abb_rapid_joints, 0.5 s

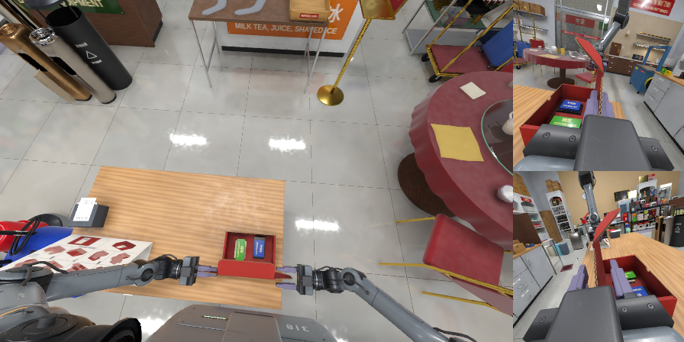R joints -16 49 -52 91 -40 47 -16, 89 -96 986, -3 100 0, 100 3 0, 43. L joints 4 61 -90 92 4 59 6, 81 158 986, 3 -100 0, -100 -3 0, 7. Torso joints 661. Base. Head 6 69. Camera 216 6 1768, 36 4 -93, 10 -100 0
T_ROB_R: MoveAbsJ [-15.7,48.7,-51.6,91.3,-40.1,47.5,-16.3], vmax, fine, tool0;
T_ROB_R: g_MoveTo 42.6;
T_ROB_L: MoveAbsJ [3.5,60.6,-90.5,91.7,4.0,58.9,6.4], vmax, fine, tool0;
T_ROB_L: g_MoveTo 6.6;
Set_torso [660.8];
Set_base [0.0,0.0,0.0];
Set_head [5.7,68.8];

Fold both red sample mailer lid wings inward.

T_ROB_R: g_MoveTo 0.0;
T_ROB_L: MoveAbsJ [3.5,60.6,-90.5,91.7,4.0,58.8,6.4], vmax, fine, tool0;
T_ROB_L: g_MoveTo 0.0;
Set_base [-0.1,0.0,0.0];
